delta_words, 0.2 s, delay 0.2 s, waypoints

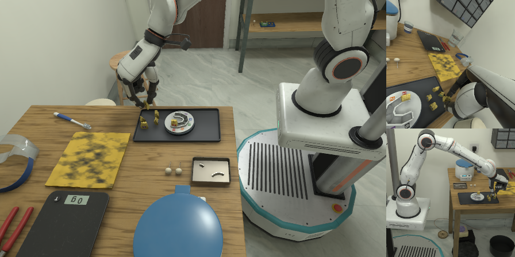R -186 453 522, -3 100 -1, -84 -3 -54, 0, tips 20 51 176, 23 82 178, 9 62 96, -14 59 85, -30 57 77. Base. Camera 528, -4 76 65, 100 5 0

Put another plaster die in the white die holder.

R right 33 up 9 near 20 ccw 21t500504499i500497499m500500500r500500500l500500501 B500500500
